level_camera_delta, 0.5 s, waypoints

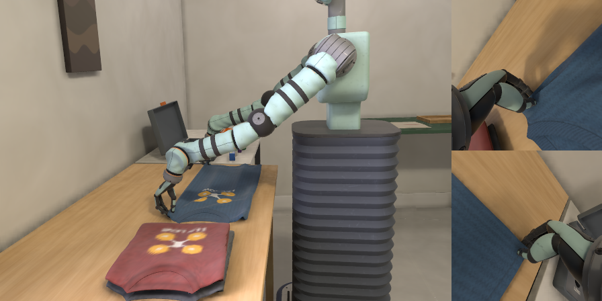R -108 494 1878, 24 97 -4, -96 25 15, 4, tips 14 33 104, 18 49 105, 4 49 105. L -208 495 1268, 24 97 -4, 96 -25 -16, 5, tips 14 -32 104, 17 -49 105, 4 -49 105. Base. Camera 517, -1 22 97, 100 3 0

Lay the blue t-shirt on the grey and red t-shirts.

R494500501501500503519t498486501i500510500m500511501 L495500501500500503519t498512501i501490500m499489500 B500500500
